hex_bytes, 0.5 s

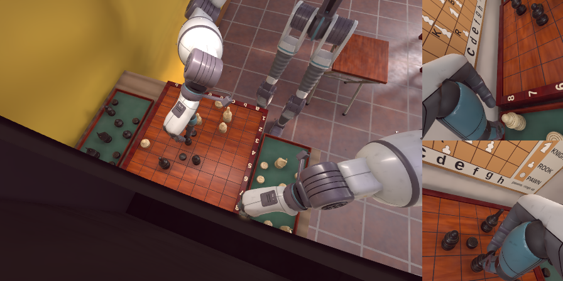R -100 634 279, 1 100 0, -76 0 -65, 0, tips 21 43 154, 24 71 156, 8 55 83. L 122 655 33, 2 97 -22, 100 0 8, 15, tips 21 -33 154, 23 -83 155, 8 -54 93. Base. Camera 754, -1 93 38, 100 1 0

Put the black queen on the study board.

8168078E2800800800FFF800800800800800800800800800853805959800800800E377FE7F28008058117FF800800800800800800
